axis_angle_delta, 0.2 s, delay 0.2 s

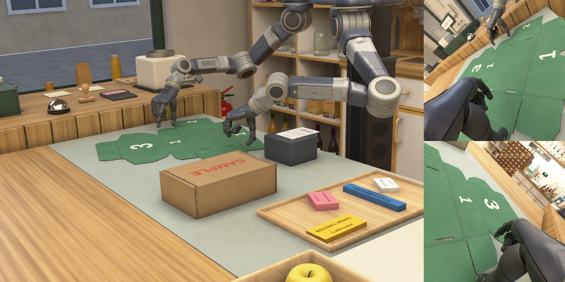R 628 -171 829, 12 12 -98, 70 69 17, 53, tips 16 0 124, 15 93 125, 6 44 74, -10 40 66, -21 39 60. L 459 181 840, 12 -13 -98, -69 71 -18, 38, tips 15 -9 120, 16 -80 113, 6 -44 74, -10 -40 66, -22 -39 60. Base. Camera 956 1789 1338, -24 -93 -28, -96 26 -5

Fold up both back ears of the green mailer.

right position: 0.5 -0.3 0.8; rotation: -0.09 0.57 0.81 0.1; gripper: 5.0; thumb: -0.1 0.3 0.0; index: -0.1 -0.5 -0.2; middle: 0.0 0.0 0.0; ring: 0.0 0.0 0.0; little: 0.0 0.0 0.0
left position: 4.4 0.7 0.3; rotation: 0.80 0.61 -0.01 1.1; gripper: 3.0; thumb: 0.0 -0.9 -1.0; index: 0.0 0.4 -0.4; middle: 0.0 0.1 0.0; ring: 0.0 -0.1 0.0; little: 0.1 0.0 -0.1
base: 0.0 0.0 0.0
